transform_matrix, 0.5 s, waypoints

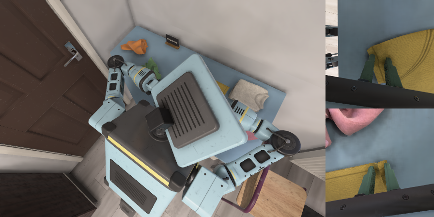R 404 -108 834, 1 0 -100, -100 2 -1, 20. L 330 158 835, 1 -1 -100, 100 -1 1, 21. Base. Camera 53 -142 1746, 26 30 -92, 57 -81 -10
right matrix: -0.018 -1.000 0.012 0.404 -1.000 0.018 0.001 -0.108 -0.001 -0.012 -1.000 0.834; gripper: 0.020
left matrix: 0.013 1.000 0.008 0.330 1.000 -0.012 -0.011 0.158 -0.011 0.008 -1.000 0.835; gripper: 0.021
base: 0.000 0.000 0.000

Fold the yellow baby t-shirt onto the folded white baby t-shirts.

right matrix: -0.024 -1.000 0.003 0.410 -1.000 0.024 0.003 -0.108 -0.003 -0.003 -1.000 0.831; gripper: 0.013
left matrix: 0.003 1.000 0.010 0.337 1.000 -0.003 -0.010 0.158 -0.010 0.010 -1.000 0.833; gripper: 0.013
base: 0.000 0.000 -0.001
